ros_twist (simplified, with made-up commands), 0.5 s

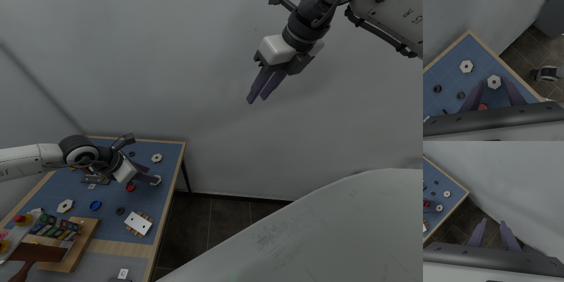R 428 -320 1135, 37 0 -93, 0 -100 0, 39. L 487 67 863, 14 -34 -93, -92 -40 1, 56. Base. Head -25 48. Camera 142 -33 1360, 61 -28 -74, -42 -91 0

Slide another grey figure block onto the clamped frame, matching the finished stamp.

right_twist: {linear: {x: 0.000, y: 0.000, z: 0.000}, angular: {x: 0.00, y: 0.00, z: 0.00}}
right_gripper: {position: 0.039}
left_twist: {linear: {x: 0.000, y: 0.000, z: -0.040}, angular: {x: 0.00, y: 0.00, z: 0.00}}
left_gripper: {position: 0.056}
cmd_vel: {linear: {x: 0.000, y: 0.000}, angular: {z: 0.000}}
head: {pan: 0.00, tilt: 0.00}
